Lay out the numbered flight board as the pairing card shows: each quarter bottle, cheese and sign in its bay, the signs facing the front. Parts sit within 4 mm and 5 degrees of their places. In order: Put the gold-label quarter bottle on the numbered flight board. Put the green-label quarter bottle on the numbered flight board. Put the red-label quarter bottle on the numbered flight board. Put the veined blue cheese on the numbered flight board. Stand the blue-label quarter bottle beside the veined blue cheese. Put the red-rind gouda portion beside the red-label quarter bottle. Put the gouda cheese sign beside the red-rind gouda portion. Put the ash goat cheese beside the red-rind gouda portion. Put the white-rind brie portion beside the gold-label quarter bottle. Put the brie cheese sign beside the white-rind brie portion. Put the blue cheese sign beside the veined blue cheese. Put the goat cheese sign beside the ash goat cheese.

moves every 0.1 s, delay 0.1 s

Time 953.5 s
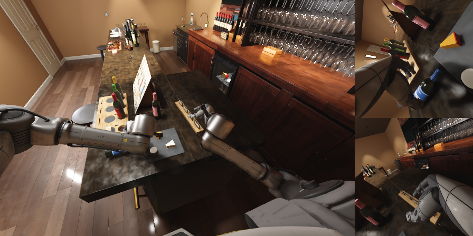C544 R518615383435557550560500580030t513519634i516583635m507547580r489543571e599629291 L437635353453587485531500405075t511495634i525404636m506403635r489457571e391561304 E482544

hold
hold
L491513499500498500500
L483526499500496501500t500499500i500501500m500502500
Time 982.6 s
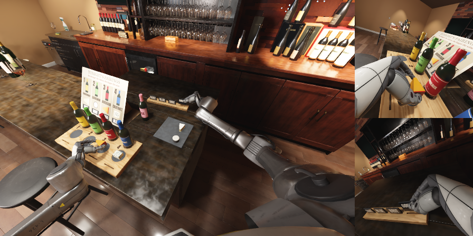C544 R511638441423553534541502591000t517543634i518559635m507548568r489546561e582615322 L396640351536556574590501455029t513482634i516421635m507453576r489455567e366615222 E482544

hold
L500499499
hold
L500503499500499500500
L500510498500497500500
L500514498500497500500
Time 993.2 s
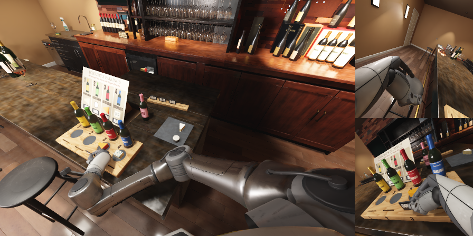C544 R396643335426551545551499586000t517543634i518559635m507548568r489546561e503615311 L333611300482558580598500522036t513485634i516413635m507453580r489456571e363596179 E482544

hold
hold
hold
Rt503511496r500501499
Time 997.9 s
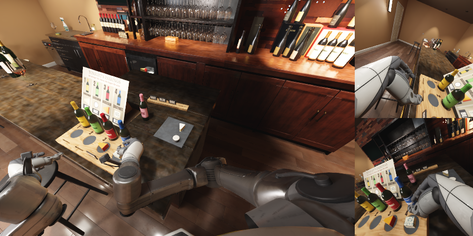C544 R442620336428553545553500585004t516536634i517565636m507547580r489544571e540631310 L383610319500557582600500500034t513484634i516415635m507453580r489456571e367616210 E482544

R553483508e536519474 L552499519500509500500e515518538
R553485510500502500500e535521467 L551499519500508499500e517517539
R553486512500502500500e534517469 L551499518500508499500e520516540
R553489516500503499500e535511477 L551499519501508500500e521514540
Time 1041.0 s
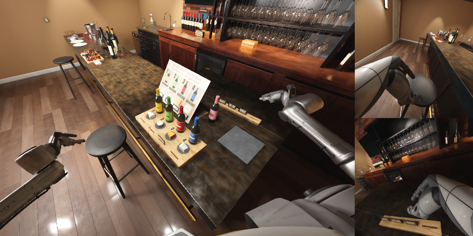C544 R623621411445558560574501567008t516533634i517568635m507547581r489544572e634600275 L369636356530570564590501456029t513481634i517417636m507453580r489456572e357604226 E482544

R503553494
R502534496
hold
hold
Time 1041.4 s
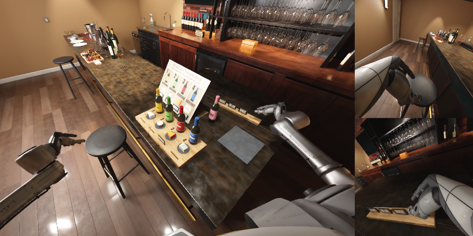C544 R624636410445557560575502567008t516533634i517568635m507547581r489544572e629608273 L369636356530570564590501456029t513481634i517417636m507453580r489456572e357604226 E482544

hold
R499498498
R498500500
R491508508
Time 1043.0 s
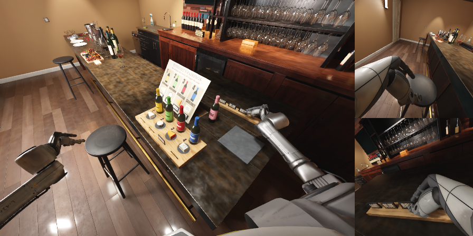C544 R615645420445557561575502566001t516538634i517564636m507547580r489544571e618616283 L369636356530570564590501456029t513481634i517417636m507453580r489456572e357604226 E482544

Rt501504500i501495500
Rt501504500i501495500
R499498499t501505500i501494500
R500493499t500501499i500497499
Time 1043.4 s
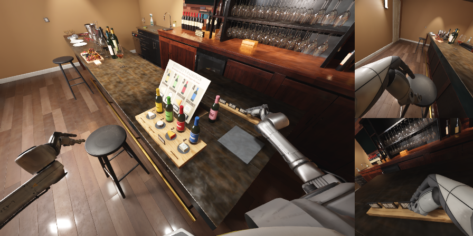C544 R615645420445557561575502566000t517542635i518560636m507547580r489543572e618616283 L369636356530570564590501456029t513481634i517417636m507453580r489456572e357604226 E482544

R500487499t500505498i500494497m500500499r500500499
R500481498t501510496i501490496m500500496r500500497
R500479498t501512496i502489496
R500484499t501511496m500500497r500500497
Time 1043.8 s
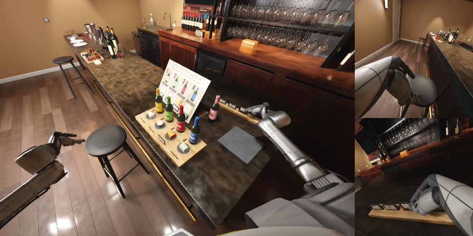C544 R615640420445557561575502566000t517542634i518558635m507547578r489544570e621614283 L369636356530570564590501456029t513481634i517417636m507453580r489456572e357604226 E482544

Rt501511496m500500497r500500497
R499498499t501511496m500500497r500500497
Rt501510497m500500497r500500497
R499496497t501510497m500500497r500501497
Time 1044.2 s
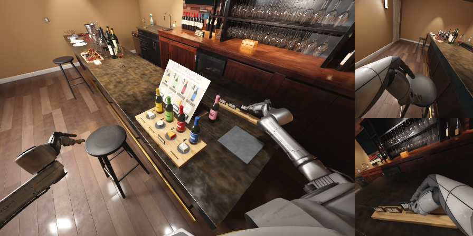C544 R615638420445557561575502566000t517543634i518558635m507547574r489544565e621613283 L369636356530570564590501456029t513481634i517417636m507453580r489456572e357604226 E482544

R498479489501501500500t501510497m500500497r500501497
R496459480t501511496m500500497r500501497e514490485
R495448475501501500500t501511496m500500497e519484483
R495446475501501500500t501511496m500501497r500501498e519482485
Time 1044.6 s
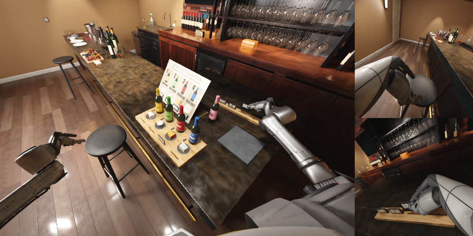C544 R614628415446557562576502565000t517543634i518558635m507547570r489545562e626610277 L369636356531570564590501456029t513481634i517417636m507453580r489456572e357604225 E482544

R494448475501501501500t501510497e517482487
R493448476500501501500t501510497r500502499e517480488
R490449475500501501500t501510497e515481490
R485452474500501500500t501511496e512483492
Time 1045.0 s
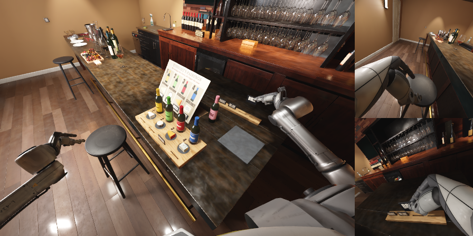C544 R611607406447556564578502563000t517542634i518558635m507549568r489546560e632603272 L369636356531570564590501456029t513481634i517417636m507453580r489456572e357604226 E482544

R474459474501501500500t501511496e507490495
R463468475501501500500t501511496e502497501
R453480477t501510496e495506507
R448490480500501501500t501510497e491510512
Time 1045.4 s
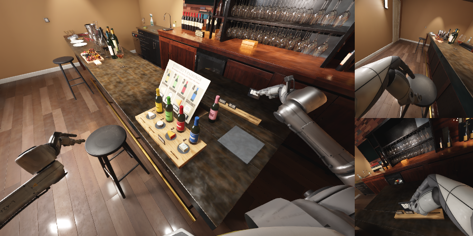C544 R600592396449555566579501561000t517543634i518558635m507549568r489547560e633602271 L369636356530570564590501456029t513481634i517417636m507453580r489456572e357604226 E482544

R445496482t501510497e487513516
R445498483t500511497e485514520
R445499483t501511496e484514524
R445500483500500500500t501511496e481514527
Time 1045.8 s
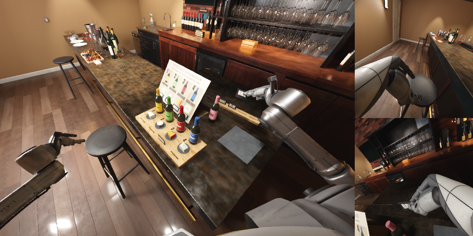C544 R578590389449555566580502560000t517543634i518558635m507549568r489547560e628608278 L369636356530570564590501456029t513481634i517417636m507453580r489456572e357604226 E482544

R444499484t500511496e478513532
R444499485501500501500t500510496e473513535
R444500486t500510496e467514538
R443499487500500500500t500510496e462514541
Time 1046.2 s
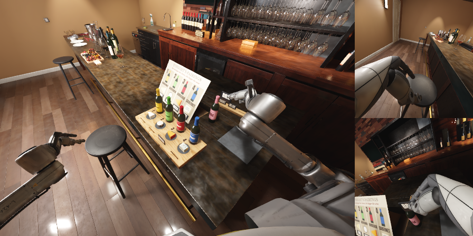C544 R556590383450554568581501559000t517543634i518558635m507549568r489547560e617614291 L369636356530570564590501457029t513481634i517417636m507453580r489456572e357604226 E482544

R443499489t500511497e457512543
R443500491500500500500t500511497e452512542
R443500492t500511497e448511540
R443499493500500501500t500511496e445508537
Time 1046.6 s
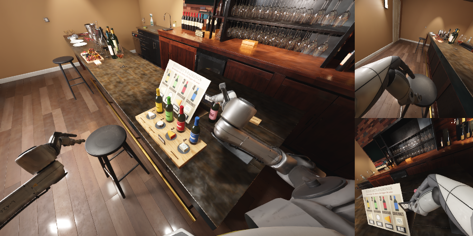C544 R533590379451554568581501558000t517543634i518558635m507548568r489547560e599619308 L369636356530570564590501457029t513481634i517417636m507453580r489456572e357604226 E482544

R444499495t500511496e444506532
R444499497500500500500t500510496e437510524
R445499498500500500500t500510496e427518511
R444499498t500510496e420522499
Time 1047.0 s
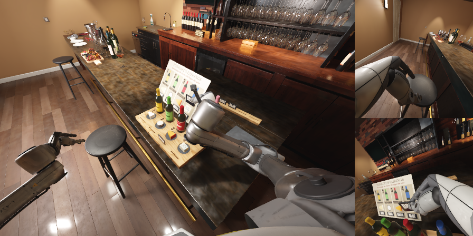C544 R510590377451553569582501557000t517543634i518558635m507548568r489547560e573623317 L369636356530570564590501457029t513481634i517417636m507453580r489456572e357604225 E482544

R444500500500500501500t500511497e421519491
R445499501t500511497e433508495
R446499502501501501500t500511497e447497502
R447499502t500511496e455490507
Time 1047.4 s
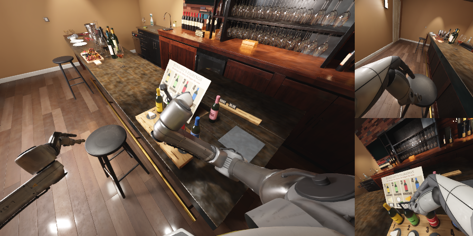C544 R487590378451553569582501557000t517543634i518558635m507548568r489547560e545627316 L369636356531570564590501457029t513481634i517417636m507453580r489456572e358604226 E482544

R447501503t500510496e457488505
R447504504500500500500t500510496e459488503
R450511507t500510496e465490500
R454520510501500501500t500511496e474494497
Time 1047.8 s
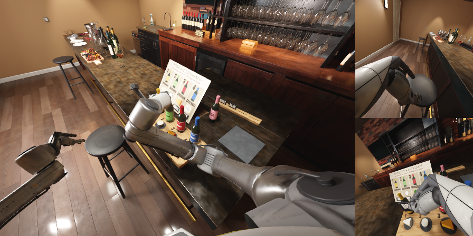C544 R464591380452553570583501556000t517543634i518558635m507548568r489547560e528623317 L369636356530570564590501457029t513481634i517417636m507453580r489456572e358604225 E482544

R465533515t500511497e486499495
R476542518500500501500t500510497e495503494
R487548521t500511497e502506494
R491550521t500511496e504506494
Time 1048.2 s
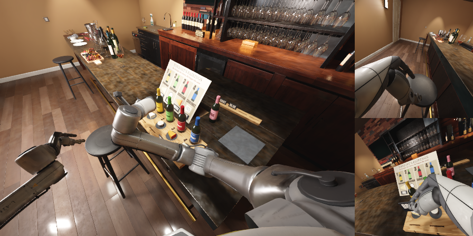C544 R450606386453552571583501555000t517543634i518558635m507548568r489547560e525623315 L369636356531570564590501457029t513481634i517417636m507453580r489456572e358604226 E482544

R493551521t500511496e504505495
R493551521t500510496e501503497
R494552521t500510496e498501498
R495549520t500510496e495499499
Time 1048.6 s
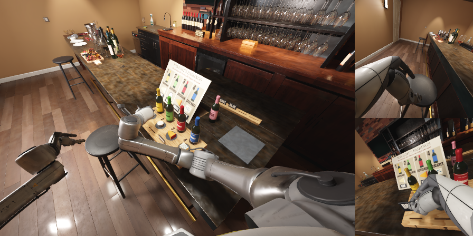C544 R446626395453552571583501555000t517543634i518558635m507548568r489547560e524625313 L369636356531570564590501456029t513481634i517417636m507453580r489456572e358604225 E482544

R499531513t500511497
R502512505t500511497
Rt500511497
Rt500511496
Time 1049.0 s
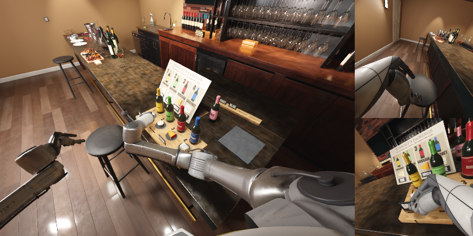C544 R444637400452552571583501555000t517543634i518558635m507548568r489547560e524625313 L369636356531570564590501456029t513481634i517417636m507453580r489456572e358604225 E482544

Rt500511496
Rt500510496
R502500500t500510496
R503500500t500510496
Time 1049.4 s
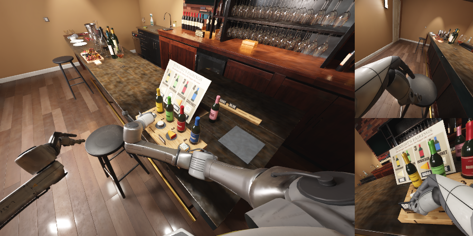C544 R444637400452552570583501556000t517543634i518558635m507548568r489547560e524625313 L369636356531570564590501456029t513481634i517417636m507453580r489456572e358604225 E482544

R504500500t500511496
Rt500511497
Rt500511497
Rt500511497
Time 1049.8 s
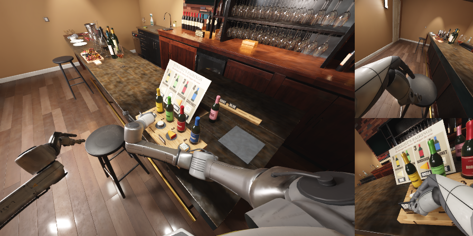C544 R445638400452552570583501555000t517543634i518558635m507548568r489547560e524625313 L369636356531570564590501456029t513481634i517417636m507453580r489456572e358604225 E482544

R501499499500500499500t500511496
R500500500496501496500t500510496
R499502500493501494500t500510496
R499502500494501495500t500510496
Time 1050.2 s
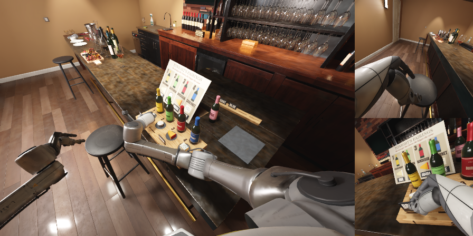C544 R445638400455558568584500555000t517543634i518558635m507548568r489547560e522624313 L369636356531570564590501456029t513481634i517417636m507453580r489456572e358604225 E482544

R500503500t500511496
R502503499t500511497
R502503499t500511497
R502503499502500501500t500511497
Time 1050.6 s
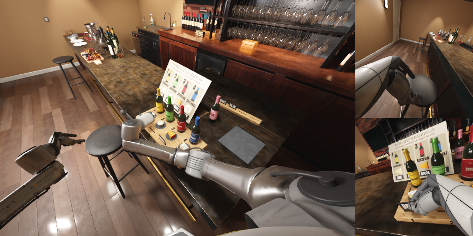C544 R444640400457560567584500554000t517543634i518558635m507548568r489547560e521623313 L369636356531570564590501456029t513481634i517417636m507453580r489456572e358604225 E482544

R501504500504500503500t500511496
R503505499505500504500t500510496
R503504498506500505500t500510496
R503502497505500504500t500510496
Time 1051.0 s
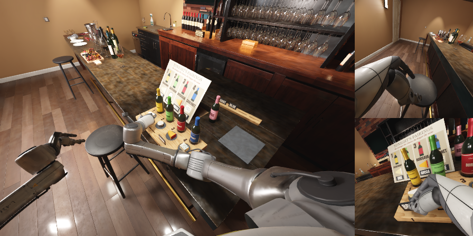C544 R445642400454553571584500554000t517543634i518558635m507548568r489547560e523625312 L369636356531570564590501456029t513481634i517417636m507453580r489456572e358604225 E482544

R502501498t500511496
Rt500511497
Rt500510497
Rt500510497
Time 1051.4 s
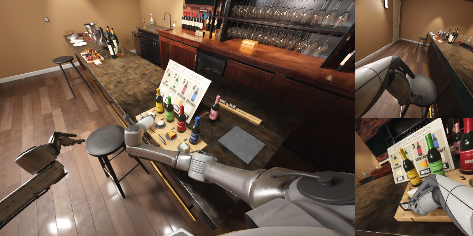C544 R445642400453552572584500554000t517543634i518558635m507548568r489547560e523626311 L369636356531570564590501456029t513481634i517417636m507453580r489456572e358604225 E482544

Rt500511496
Rt500511496
R501498499t499511496
Rt499510496
Rt499510496
Rt499510496
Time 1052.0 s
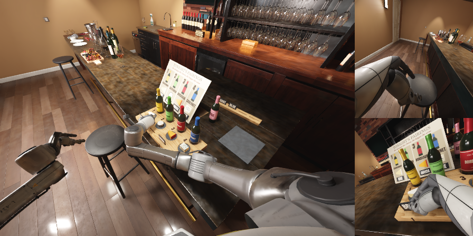C544 R445642400453552572584500554000t517543634i518558635m507548568r489547560e523626311 L369636356531570564590501456029t513481634i517417636m507453580r489456572e358604225 E482544

Rt499511497
R501500499t499511497
R501502499t499511497
R501504499t499511496
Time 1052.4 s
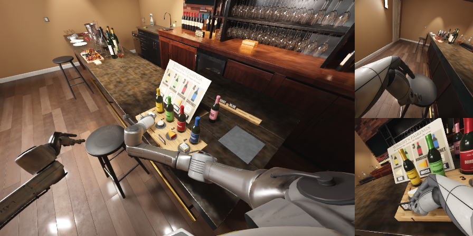C544 R444642400453552572584500554000t517543634i518558635m507548568r489547560e523626311 L369636356531570564590501456029t513481634i517417636m507453580r489456572e358604225 E482544

R502503500t499510496
R501502500t500505498i501495498
Rt500500501i500499500
Rt500499500i500501500
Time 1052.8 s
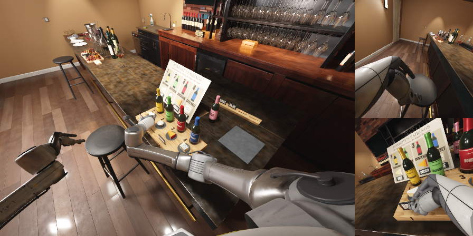C544 R444644400453552572584500554000t517542634i518558635m507548568r489547560e523626311 L369636356531570564590501456029t513481634i517417636m507453580r489456572e358604226 E482544

hold
Rt500499500i500501500
R502499499t500499500i500501500
Rt499495500i499506500m500500501
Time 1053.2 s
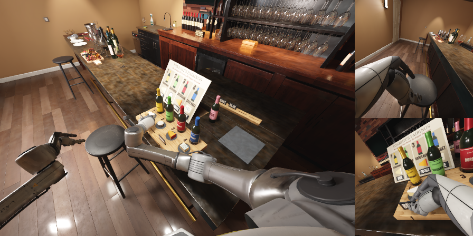C544 R444644400453552572584500554000t517540634i518560636m507548568r489547560e523626311 L369636356531570564590501456029t513481634i517417636m507453580r489456572e358604225 E482544

Rm500501504r500498505
Ri499504500m500500505
Rt500499500m500498508r500499506
Rm500498506r500499506
